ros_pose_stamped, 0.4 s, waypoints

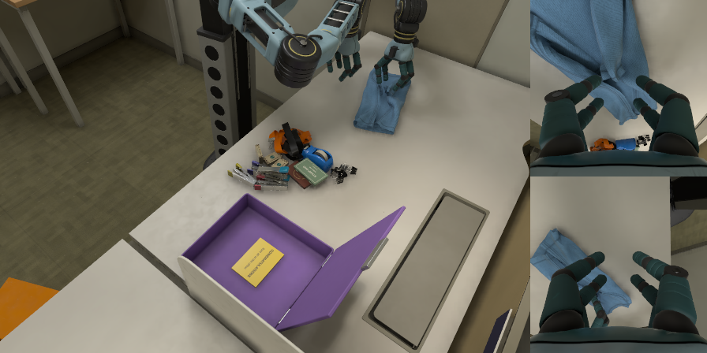R 331 -32 866, -1 5 -100, -88 47 3, 36, tips 19 -26 131, 19 26 131, -19 26 131, -19 -26 131. L 478 53 821, 4 -20 -98, 93 -34 11, 45, tips 19 30 131, 19 -31 131, -19 -30 131, -19 30 131. Base. Camera 611 -1036 1563, -31 56 -77, 88 48 0
right_pose: {position: {x: 0.3310, y: -0.0315, z: 0.8661}, orientation: {x: -0.515, y: 0.857, z: 0.023, w: 0.011}}
right_gripper: {position: 0.0357}
right_thumb: {thumb_x: 0.0187, thumb_y: -0.0257, thumb_z: 0.1314}
right_index: {index_x: 0.0186, index_y: 0.0262, index_z: 0.1314}
right_middle: {middle_x: -0.0186, middle_y: 0.0256, middle_z: 0.1308}
right_ring: {ring_x: -0.0186, ring_y: -0.0260, ring_z: 0.1312}
left_pose: {position: {x: 0.4782, y: 0.0532, z: 0.8211}, orientation: {x: 0.817, y: 0.567, z: -0.040, w: 0.093}}
left_gripper: {position: 0.0445}
left_thumb: {thumb_x: 0.0187, thumb_y: 0.0302, thumb_z: 0.1312}
left_index: {index_x: 0.0186, index_y: -0.0305, index_z: 0.1310}
left_middle: {middle_x: -0.0186, middle_y: -0.0302, middle_z: 0.1312}
left_ring: {ring_x: -0.0186, ring_y: 0.0301, ring_z: 0.1313}
base: {forward: 0.0000, left: 0.0000, turn_left: 0.000}

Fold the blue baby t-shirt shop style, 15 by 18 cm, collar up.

right_pose: {position: {x: 0.3312, y: -0.0316, z: 0.8661}, orientation: {x: -0.515, y: 0.857, z: 0.023, w: 0.011}}
right_gripper: {position: 0.0359}
right_thumb: {thumb_x: 0.0187, thumb_y: -0.0261, thumb_z: 0.1314}
right_index: {index_x: 0.0186, index_y: 0.0263, index_z: 0.1314}
right_middle: {middle_x: -0.0186, middle_y: 0.0257, middle_z: 0.1307}
right_ring: {ring_x: -0.0186, ring_y: -0.0264, ring_z: 0.1311}
left_pose: {position: {x: 0.4792, y: 0.0540, z: 0.8237}, orientation: {x: 0.818, y: 0.567, z: -0.040, w: 0.093}}
left_index: {index_x: 0.0186, index_y: -0.0306, index_z: 0.1310}
left_middle: {middle_x: -0.0186, middle_y: -0.0303, middle_z: 0.1312}
left_ring: {ring_x: -0.0186, ring_y: 0.0302, ring_z: 0.1313}
base: {forward: 0.0000, left: 0.0001, turn_left: 0.001}
